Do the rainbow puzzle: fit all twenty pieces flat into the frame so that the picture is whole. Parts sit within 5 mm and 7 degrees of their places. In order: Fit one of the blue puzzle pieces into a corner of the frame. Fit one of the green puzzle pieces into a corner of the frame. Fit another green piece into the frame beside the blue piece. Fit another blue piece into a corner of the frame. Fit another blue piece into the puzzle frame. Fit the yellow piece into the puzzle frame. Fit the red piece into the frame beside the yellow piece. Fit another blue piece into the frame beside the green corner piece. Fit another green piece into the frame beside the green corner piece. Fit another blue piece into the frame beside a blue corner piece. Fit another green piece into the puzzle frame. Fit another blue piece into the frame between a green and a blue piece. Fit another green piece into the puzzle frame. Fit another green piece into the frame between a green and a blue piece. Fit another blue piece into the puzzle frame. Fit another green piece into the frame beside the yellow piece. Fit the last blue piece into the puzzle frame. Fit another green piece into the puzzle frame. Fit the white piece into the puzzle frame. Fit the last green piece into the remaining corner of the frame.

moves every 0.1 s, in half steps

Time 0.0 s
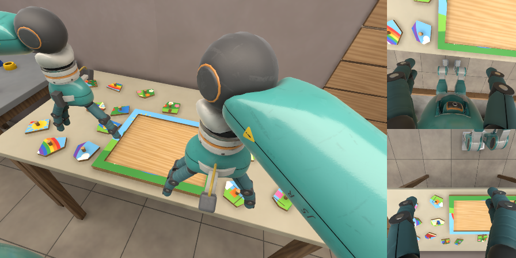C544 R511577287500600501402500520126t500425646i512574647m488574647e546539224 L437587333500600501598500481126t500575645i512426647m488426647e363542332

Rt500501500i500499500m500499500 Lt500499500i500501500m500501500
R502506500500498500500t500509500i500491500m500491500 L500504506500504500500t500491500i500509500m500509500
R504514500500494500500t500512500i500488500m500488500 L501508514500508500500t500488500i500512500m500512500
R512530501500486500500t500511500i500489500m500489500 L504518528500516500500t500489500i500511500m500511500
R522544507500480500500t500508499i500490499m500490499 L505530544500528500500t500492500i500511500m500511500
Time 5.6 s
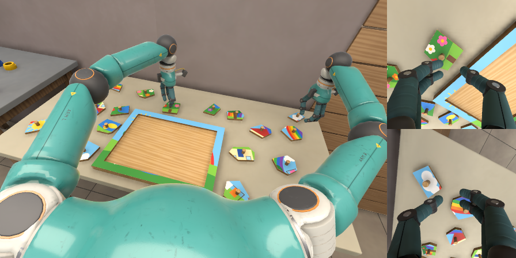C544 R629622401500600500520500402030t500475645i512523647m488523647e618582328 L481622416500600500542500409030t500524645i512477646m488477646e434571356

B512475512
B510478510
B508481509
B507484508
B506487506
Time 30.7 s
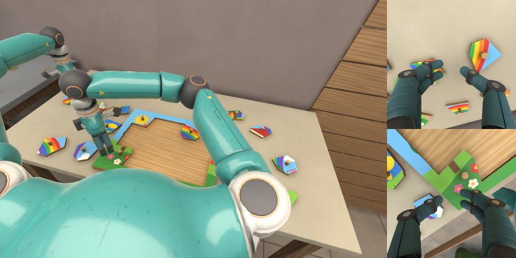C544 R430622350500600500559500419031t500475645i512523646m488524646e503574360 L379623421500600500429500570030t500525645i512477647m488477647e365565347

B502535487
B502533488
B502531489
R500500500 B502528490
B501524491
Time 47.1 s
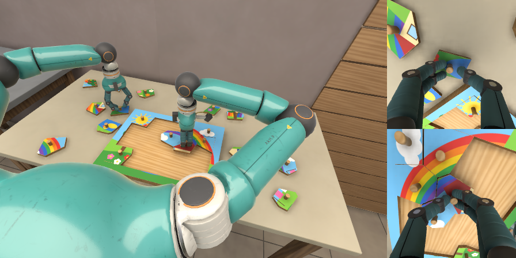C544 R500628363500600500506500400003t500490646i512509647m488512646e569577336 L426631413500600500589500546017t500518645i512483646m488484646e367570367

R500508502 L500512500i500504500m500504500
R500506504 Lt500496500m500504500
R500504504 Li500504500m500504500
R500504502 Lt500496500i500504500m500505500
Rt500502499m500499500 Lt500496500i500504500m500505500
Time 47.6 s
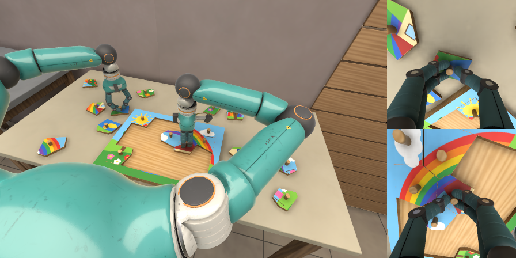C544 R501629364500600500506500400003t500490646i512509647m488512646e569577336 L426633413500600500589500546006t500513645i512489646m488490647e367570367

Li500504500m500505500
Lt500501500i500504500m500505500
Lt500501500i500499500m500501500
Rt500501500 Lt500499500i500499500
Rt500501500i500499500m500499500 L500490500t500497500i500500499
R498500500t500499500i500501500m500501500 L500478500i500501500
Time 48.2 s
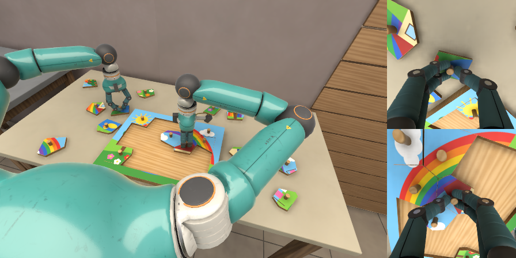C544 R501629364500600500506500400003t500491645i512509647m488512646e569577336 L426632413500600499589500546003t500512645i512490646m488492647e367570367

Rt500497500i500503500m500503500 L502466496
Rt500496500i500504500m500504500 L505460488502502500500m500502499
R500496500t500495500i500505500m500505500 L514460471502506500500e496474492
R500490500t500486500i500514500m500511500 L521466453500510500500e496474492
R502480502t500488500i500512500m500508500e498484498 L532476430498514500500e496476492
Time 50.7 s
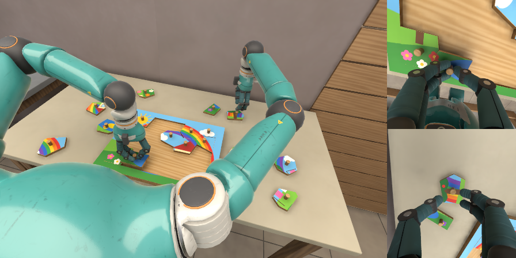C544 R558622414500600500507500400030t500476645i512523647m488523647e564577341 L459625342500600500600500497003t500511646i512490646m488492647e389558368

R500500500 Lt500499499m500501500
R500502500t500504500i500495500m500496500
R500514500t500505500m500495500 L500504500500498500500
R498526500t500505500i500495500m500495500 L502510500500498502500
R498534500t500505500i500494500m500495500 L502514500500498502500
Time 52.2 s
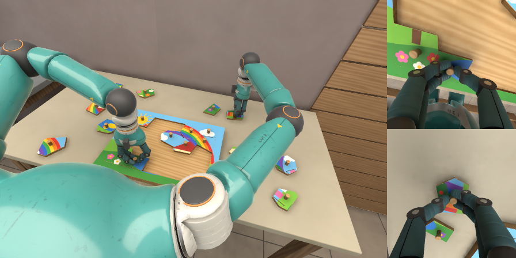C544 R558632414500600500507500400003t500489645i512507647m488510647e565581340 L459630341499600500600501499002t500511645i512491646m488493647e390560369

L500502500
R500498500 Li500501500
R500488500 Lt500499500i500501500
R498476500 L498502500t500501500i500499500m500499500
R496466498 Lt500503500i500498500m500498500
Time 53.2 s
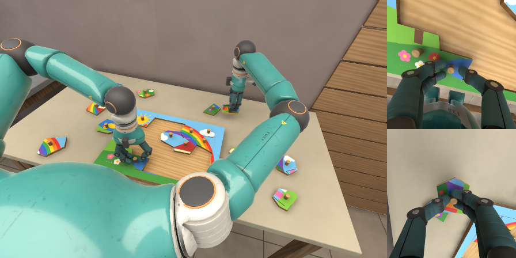C544 R547621410500600500506500400003t500489645i512508647m488510646e566576339 L458628341499600500600501499026t500523645i512480646m488480646e389559369

R397494452500506500500 L481470509
R389498449 L463472516
R385500449500504502500 L439480526
R383500449498506502500e479496519 L418490533500498500500e405498480
R385500449498506502500 L404496536e388504471
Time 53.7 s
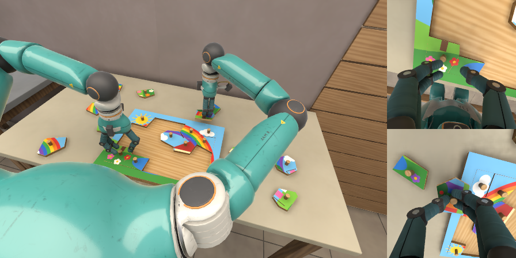C544 R517620396500600500501500400003t500489645i512508647m488510646e564576341 L446622347500600500600500500031t500525645i512477646m488477646e373557366

R385500449500506500500 L396500534e385512461
R385500449 L392502533e383512449
R385500449498504502500 L392502531500498500500
R387500449498506502500 L391502525
R387500449500506500500 L389502521500498502500
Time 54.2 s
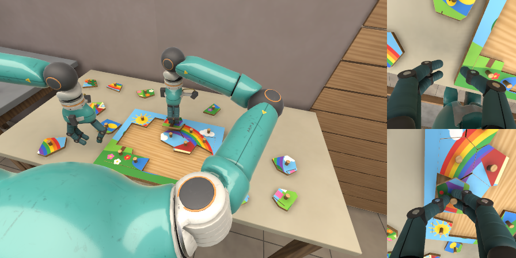C544 R486620383500600500497500400003t500489645i512508647m488510646e551575351 L417622355500600500600500501031t500525645i512477646m488477646e342560351

R385500447500506500500 L389500517
R387500449 L391500513502498502500
R395500452500504502500 L396500508
R407502458500504502500e425488523 L404500506500498500500
R428508468500504502500e439492516 L422500503
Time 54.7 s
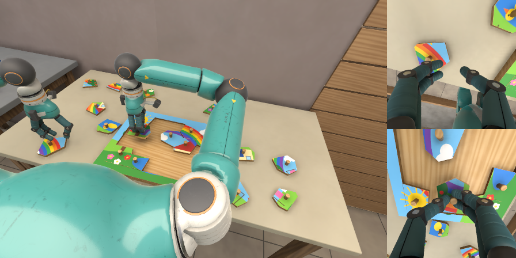C544 R457620370500600500492500400003t500489645i512508647m488510646e529574361 L388622359500600500600500502031t500525645i512477646m488477646e321563325

R449514477 L440502502
R471522486 L460504500
R486522493 L476504501
R494516498 L490504501
hold
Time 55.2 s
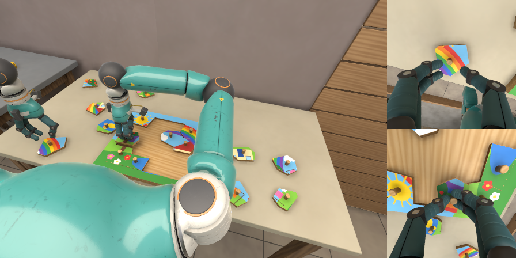C544 R448625367500600500491500400003t500489645i512508647m488510646e522576363 L378623359500600500600500503031t500525645i512477646m488477646e317564315

hold
hold
R502504500498498500500 L500512500t500496500i500504500m500505500
R502508500 L498524502
R500512502500498502500 L498534502t500496500i500504500
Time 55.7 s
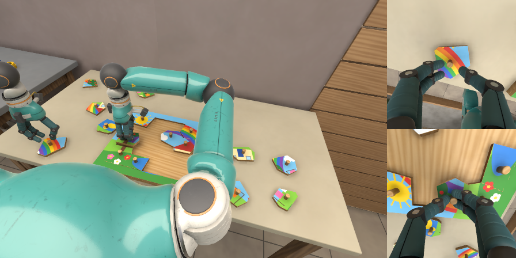C544 R449626367500600499492499400003t500489645i512508647m488510646e522577363 L378626360500600500600500503024t500521645i512480646m488480646e317564315

R500514500 L498536500t500496500i500504500m500505500
R500514500 L500532500t500496500i500504500m500505500
R500510500 L500524500t500496500i500504500m500505500
R498508498 L500512500t500496500i500504500m500505500
R496506496 Lt500496500i500504500m500505500
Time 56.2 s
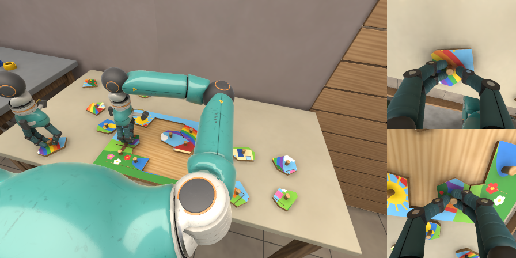C544 R448629367499600500493500400003t500489645i512508647m488510646e522578363 L378633359500600500600500503012t500515645i512485646m488487647e317565316

R498504498 L500500500t500496500i500504500m500505500
R498504500 Lt500496500i500504500m500505500
Lt500496500i500505500m500505500
Lt500496500i500505500m500505500
Lt500501500i500501500m500502500
Lt500500499m500500499
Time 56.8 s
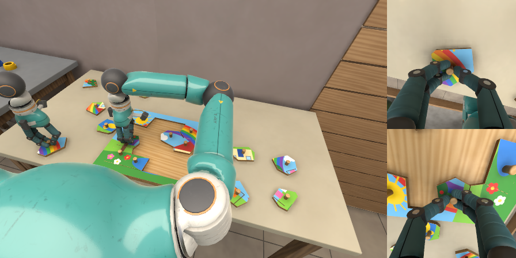C544 R448630366499600500493500400002t500489645i512508647m488510646e522579363 L378633359500600500600500503003t500512646i512490647m488493647e317565316

hold
Rt500501500 Lt500497500i500501500m500501500
R498502498t500499500i500501500m500501500 L500498500
Rt500497500i500502500m500503500 L500488500
R498500498t500496500i500504500m500504500 L500478500i500502499
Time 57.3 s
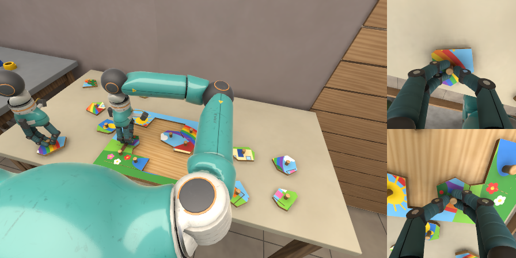C544 R448630366499600500493500400004t500489645i512508646m488511646e522579363 L378632359500600500600500503002t500511646i512489647m488493647e317565316

R498496498t500495500i500506500m500505500 L504468502500498500500m500501499
R500490500t500486500i500516500m500511500 L512460503500496500500
R502480502t500489500 L529460508500492500500
R506472506t500493500i500509500 L545466515500486500500e521492551
R519470515500502498500 L567478522500478500500e537490576
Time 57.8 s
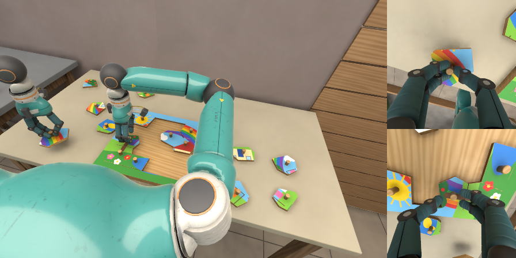C544 R448626367499600500493500400030t500476645i512523646m488522646e522577363 L383622361500600500600500509002t500511646i512490647m488493647e319563321

R536472524 L588488527498472500500e552488595
R558480539500504500500 L602494530498468500500
R577488553500506500500 L608498534500464500500
R590498563500508500500 L610500533502464500500
R594500566500508500500 L610500533502464498500e593492583
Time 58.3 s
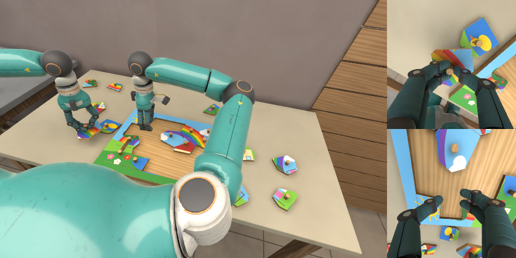C544 R468621380499600500487499401030t500476645i512523646m488523646e536575359 L414620370499600500591500541002t500511646i512490647m488493647e338562348

R598502566500508500500 L612498533500464498500e599488572
R598502566500508498500 L612498535500464500500
R598502568500508498500 L610500533500464500500
R596500568500506500500 L610500533502464498500
R596500568500506500500 L610500533502464498500
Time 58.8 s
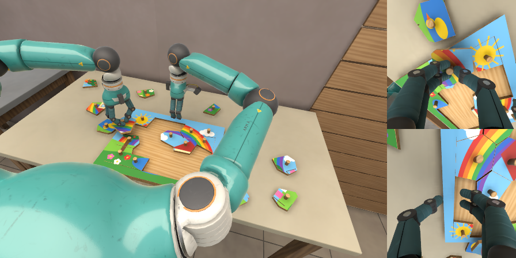C544 R495621398499600499481499402030t500476645i512523646m488523646e550576352 L444620379500600500572500569002t500511646i512490647m488493647e367560365

R598500568502508498500 L610500533500466500500e610496525
R598502568502508498500 L602502532500468500500
R596502566502508500500 L590502529502472498500
R592500563502508498500 L569506522502478498500
R584500557500506498500 L549514515502484500500
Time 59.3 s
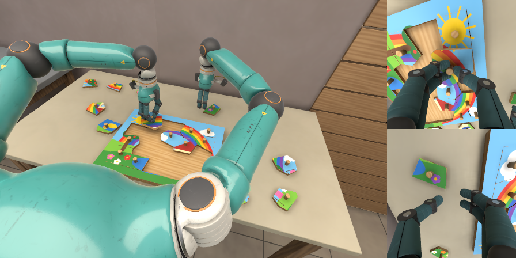C544 R521622415500600499474499404030t500476645i512523646m488523646e554577350 L468621386500600500552500585002t500511646i512490647m488493647e393561369

R567500548500504498500 L529520508500490500500
R550502537502504498500 L514522505
R532502524502504500500 L506516502502498498500
R521504515
L500500500500500500500
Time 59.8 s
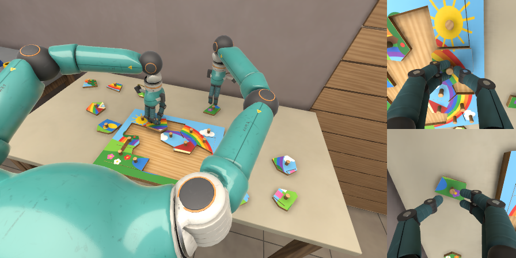C544 R532622422499600500471499404030t500476645i512523646m488523646e550577352 L471625387500600500549499587002t500511646i512490647m488493647e397563370

R502502502
hold
hold
R500512500t500504500i500496500m500496500 L498504500502498500500
R500524500 L498508500
R500534500t500504500i500496500m500496500 L498512500502498500500
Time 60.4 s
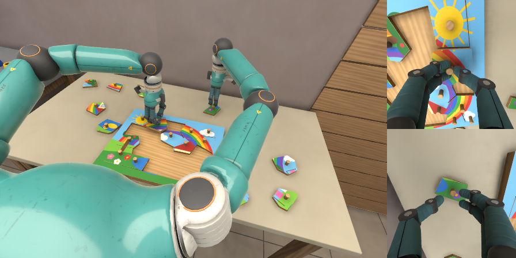C544 R532625422500600500471500404025t500478645i512521646m488521646e551578352 L471626387500600501548499588002t500511646i512490647m488493647e397563370

R498536500t500504500i500496500m500496500 L500512500
R498532500t500504500i500496500m500496500 L500512500
R500524500t500504500i500496500m500496500 L500510500
R500512500t500504500i500496500m500496500 L500508500
Rt500504500i500496500m500496500 L502506500
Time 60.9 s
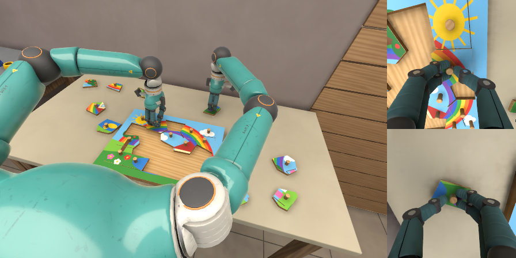C544 R532632422500600500471500404015t500483645i512516646m488516646e552581351 L471629387500600502548499588002t500511646i512490647m488493647e397565370

Rt500504500i500496500m500496500 L502504500
Rt500504500i500496500m500495500 L502504500
Rt500504500i500495500m500495500
Rt500504500i500495500m500495500
Rt500499500i500495500m500495500
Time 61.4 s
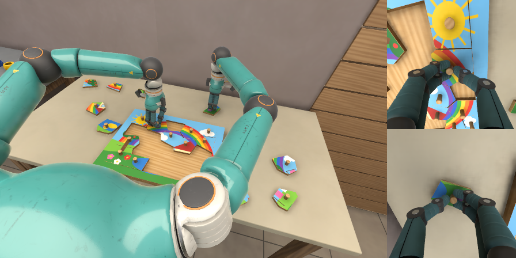C544 R532632422500600500471500404004t500489646i512510647m488509647e552581351 L471630387500600502548499588002t500511646i512490647m488493647e397565370

Ri500497500m500495500
Rt500502499i500499499m500500499 Lt500499499
R500490500 L498502498i500501500
R500476500m500501499 Lt500501500i500499500m500499500
R498464496500496500500 Lt500502500i500497500m500497500
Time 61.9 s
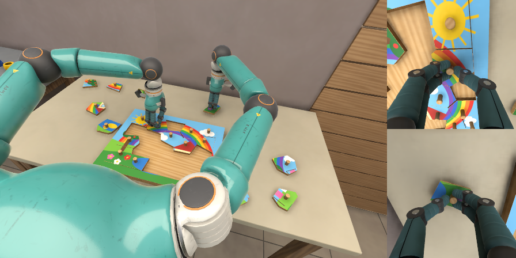C544 R532630422500600500471500404003t500489645i512510647m488508646e551580351 L471630387500600502548498588002t500511646i512490647m488493646e397565370

R496460492500492500500 L500500498t500503500i500495500m500496500
R489462483500482500500 L500496500t500505500i500495500m500495500
R480466471500470500500 L500490500t500513500i500488500m500487500
R469474458500454500500 L498478500i500490500m500487500
R461484446500440500500e527486480 L494470498500498500500t500507500i500493500
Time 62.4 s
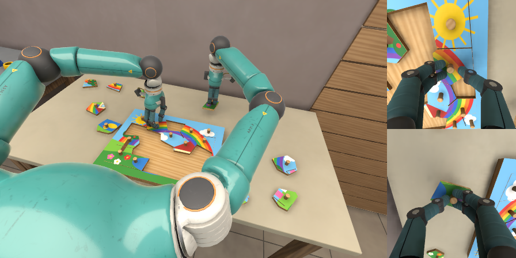C544 R527620416500600500494500400003t500489645i512510647m488508646e555576349 L471628387500600502548499588025t500523646i512479647m488482646e397564370

R454494437498430500500 L480470493500496500500
R452498433498426500500 L461474488500494500500
R450502431498424500500 L437480484500490500500
R450498431500424500500 L416488477498486500500
R450498431498424500500 L402496472498482500500e401484482
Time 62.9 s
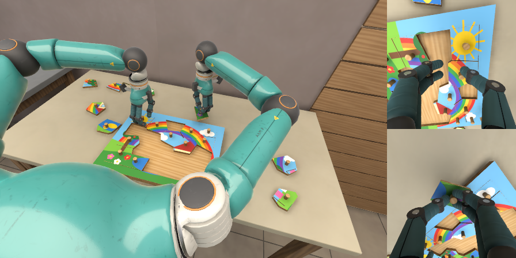C544 R514620398501600501559500419003t500489645i512510647m488508646e561575343 L457621383500600502541499591030t500525646i512477647m488477646e383560368

R452500433498424500500 L396500470498482500500e396486474
R450500433498424502500 L394500468500482500500e394490466
R450500431498424502500 L392502468498482500500
R450498431498424500500 L392502470498482502500
R450500431498424500500 L392502470498480502500
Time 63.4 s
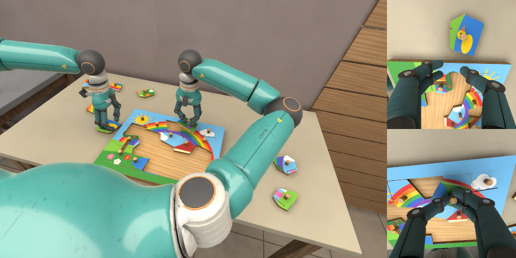C544 R500619380500600500598500478003t500489645i512510647m488508646e562576343 L429621375501600501524499597030t500525646i512477647m488477646e355558359

R450498433498424500500 L394502470498480500500
R452498433498424500500e487500513 L394500470498482500500
R454498437500428500500e481496515 L400500472498484502500
R458500442500434500500e477498517 L408502473498484502500
R465500452498446500500 L425502479498486502500
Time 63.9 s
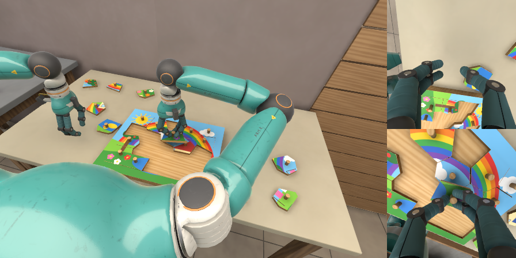C544 R487619363500600501589499545003t500489645i512510647m488508646e558576347 L401622368500600500508500600030t500525646i512477647m488477646e331560339

R472500462498460500500 L443502483500490500500
R482500475498472502500 L463502488500494500500
R491500487498484502500 L478506493
R496500494 L490504499
R498500498500498500500
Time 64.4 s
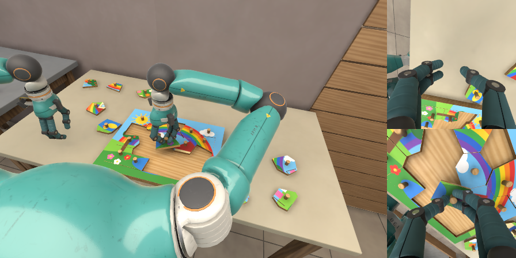C544 R483619356499600500576500565003t500489645i512510647m488508646e555576349 L391623365501600500502500600030t500525646i512477647m488477646e324562330

L500500500
hold
B500500499
B500503492
B499509480
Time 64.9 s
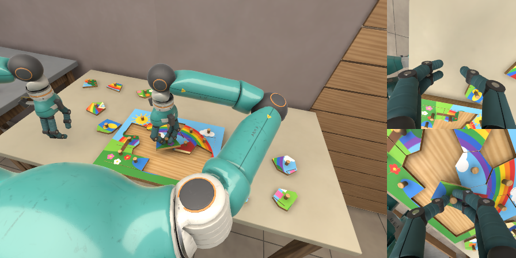C544 R483619356499600500577500564003t500489645i512510647m488508646e555576348 L392623366500600500504500600030t500525646i512477647m488477646e324562331

B498516465
B498522452
B498527441
B498530433
B497532428
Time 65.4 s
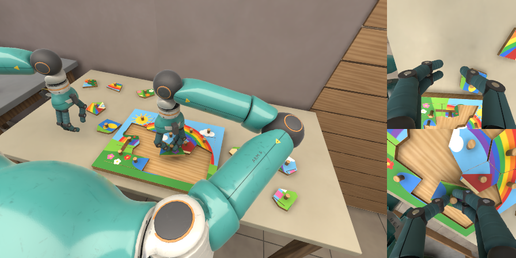C544 R489619347500600500589500546003t500489645i512510647m488508646e557576327 L401623376500600500525500597030t500525646i512477647m488477646e328562353

B497533426
B498532428
B498530433
B498527441
B498522452
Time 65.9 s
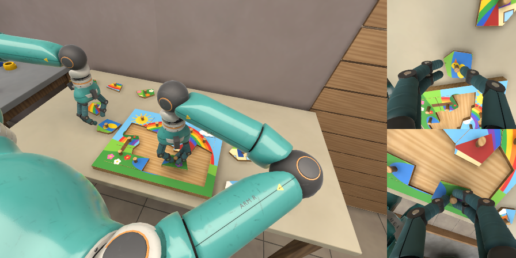C544 R492619335500600500597500523003t500489645i512510647m488508646e554576297 L415623384500600500548500588030t500525646i512477647m488477646e339562382

B499516465
R502500500 B499509479
hold
hold
hold
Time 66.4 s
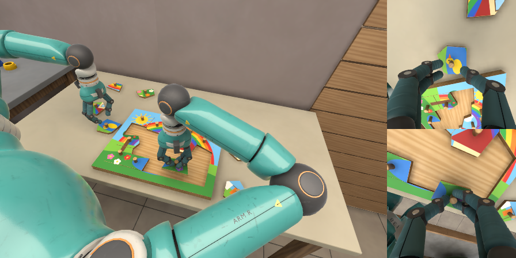C544 R493619333500600500598500518003t500489645i512510647m488508646e552576290 L418623386500600500552500585030t500525646i512477647m488477646e343562390

hold
hold
hold
R500506500500500496500 L504512500t500498500i500502500m500501500
R502512498498502494500 L508526500t500494500i500505500m500505500
R502514498498502492500 L508534500
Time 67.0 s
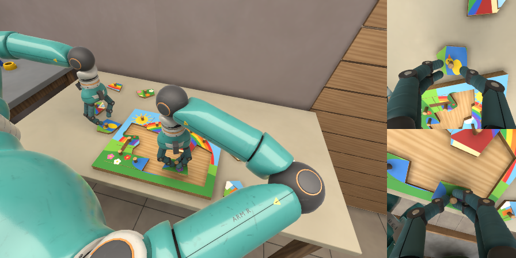C544 R493620332502600499598498517003t500489645i512510647m488508646e551577291 L419625386500600500552500585027t500523646i512478647m488478646e344562390

R502516498498502494500 L504536498t500495500i500505500m500505500
R500522500 L502532498t500495500i500505500m500505500
R500528500500500498500 L500524500t500495500i500505500m500505500
R500526500 Lt500495500i500505500m500505500
R500518498 Lt500495500i500505500m500505500
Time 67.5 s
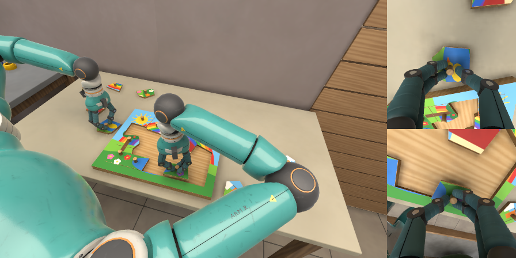C544 R493626332505600498598495517003t500489645i512510647m488508646e551580292 L420632386500600500552500585011t500514646i512486647m488486647e345564392

R500512500 L500500500t500495500i500505500m500505500
R500510500 Lt500495500i500505500m500505500
R500508498 Lt500494500i500505500m500505500
R500506496 Lt500498499i500501499m500501499
R500504498
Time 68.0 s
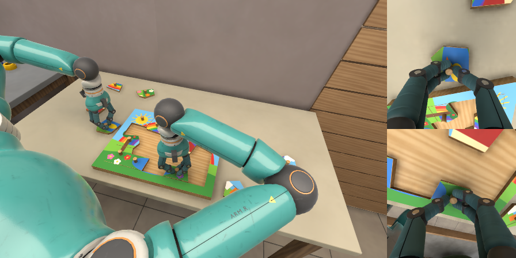C544 R493629332505600498598495517003t500489645i512510647m488508646e551581292 L420632386500600500552500585002t500509646i512491647m488490647e345564392

R500504500
hold
Lm500501500
hold
hold
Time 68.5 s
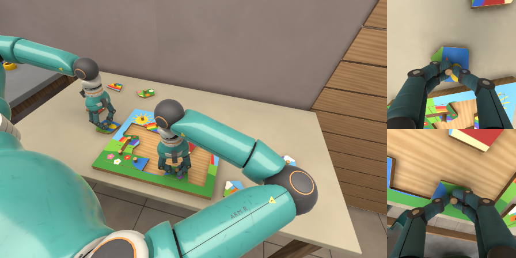C544 R493629332505600499598495517003t500489645i512510647m488509646e551581292 L420633386500600500552500585002t500510645i512490646m488489646e345564392

Rt500501500m500499500 L500488500
R500502498t500501500i500499500m500499500 L500476500
Rt500498500i500502500m500502500 L502466498500504500500i500501500
R500500498t500496500i500503500m500503500 L506460496500508500500
R502496498t500495500i500505500m500505500 L513460491500518500500
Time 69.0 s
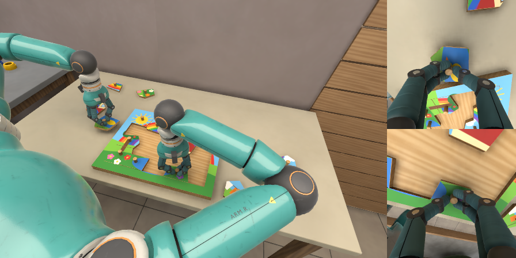C544 R493630332505600499598495517005t500489645i512511647m488510647e551581292 L420626385500600500555500584002t500510645i512490646m488490647e345563391

R502490500t500490501i500509500m500509500 L521466485500530500500
R502480500t500489500i500512500m500512500 L531478476500544500500
R506472500i500508500m500509500 L538488470500558500500e547488517
R522470497500504500500 L544494465500568500500e555488519
R544474491500506502500 L548498463500572500500e561494520
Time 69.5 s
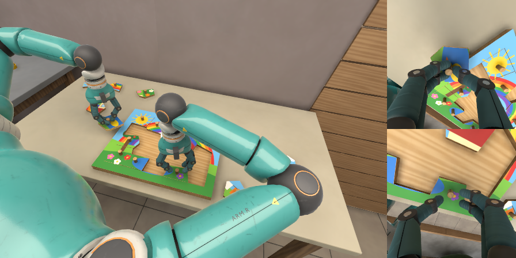C544 R496624331505600499599495516029t500476645i512523647m488522647e552578290 L429620378500600500586500551002t500510645i512490646m488490647e355560395

R569482486500508502500m500501500 L550500461500572500500e565494518
R591488482500510502500 L550500461500572500500
R605496480500510502500 L550500461500574498500
R613500479500512502500e518490397 L548500461500574498500
R617502477500512500500e510482399 L548500463500574500500
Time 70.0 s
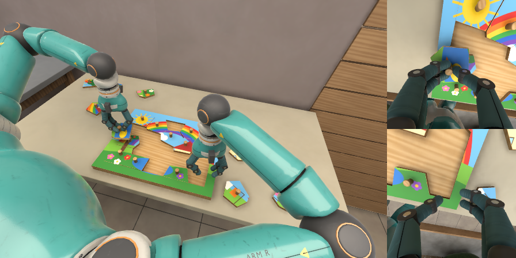C544 R520621326503600499600497507030t500476645i512523647m488523647e558576266 L442620368500600500599500485002t500510645i512490646m488490647e373560399

R619502477500512500500 L550500463500574500500
R617502477502512502500 L550500461500574500500
R617502477502512502500 L550500461500574498500e566500498
R617500479500512500500 L548500461498574498500
R615500479500512500500 L548500463500574500500
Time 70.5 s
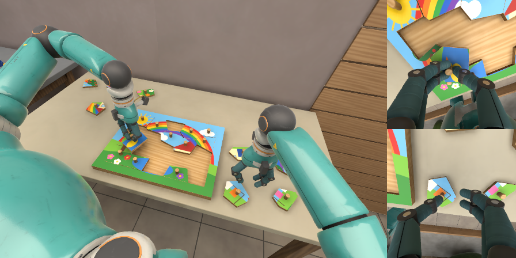C544 R552621319501600499600499495030t500476645i512523647m488523647e558573247 L455620357500600500566500425002t500510645i512490646m488490647e393560399

R609502479500512500500 L548502463500574500500
R601502480500512500500 L550500461500574498500
R581502485500510500500 L550500461500574498500e567510482
R563502488500506500500 L548500463500572500500e561504480
R542502491500504500500 L544500465500568500500
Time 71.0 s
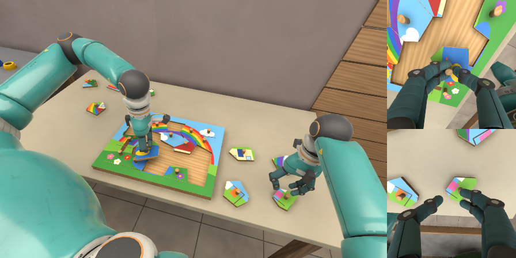C544 R577622314500600499599500486030t500476645i512523647m488523647e557573244 L469620346500600500503500400002t500510645i512490646m488490647e411563395

R524504495 L540502470500560498500
R510502499 L531508476500546498500
L521516483500534500500
R500500500 L513520489500520500500
L508522496500510500500
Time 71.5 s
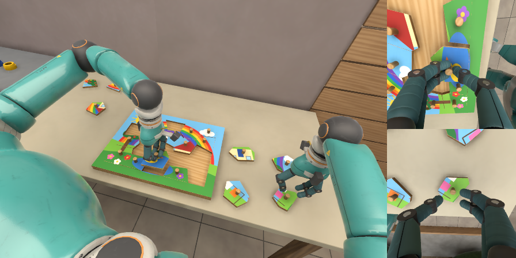C544 R580622313500600499599500485030t500476645i512523647m488523647e557574244 L476623340500600500464500407002t500510645i512490646m488490647e421567391

L502516498
L500506500500502500500
hold
hold
R500512502t500503501i500495500m500496500 L500504500
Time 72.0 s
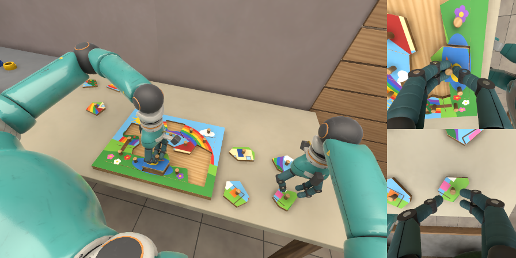C544 R580622313500600499599500485030t500476645i512523647m488523647e557574244 L477625340500600500462500408002t500510645i512490646m488490647e421568391

R498526502502500500500t500504501i500494500m500495500 L502508498
R498536500t500504500m500495500 L502512498
R500536498t500506500i500494500m500495500 L500514500
R500532500t500506500i500494500m500495500 L500512500
R500524500t500505500i500494500m500495500 L500510500
